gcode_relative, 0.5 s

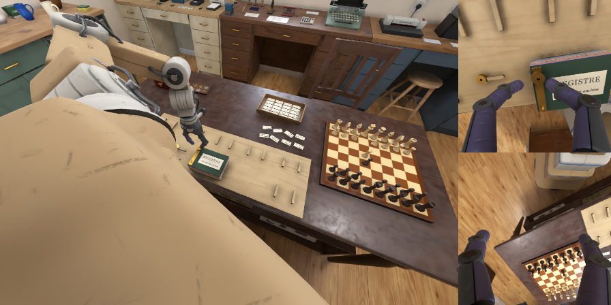R 325 -248 351, 0 0 -100, 0 100 0, 126, tips 0 -74 146, 0 74 147. L 201 463 94, 1 -1 -100, 40 -92 1, 32, tips 0 25 146, 0 -24 147. Base. Head 52 56. Camera 61 57 637, 34 44 -83, 79 -62 0

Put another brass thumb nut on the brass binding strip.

T2 G91 G1 X-30.9 Y45.6 Z-2.2 A-0.3 B0.1 C50.7 S31.8
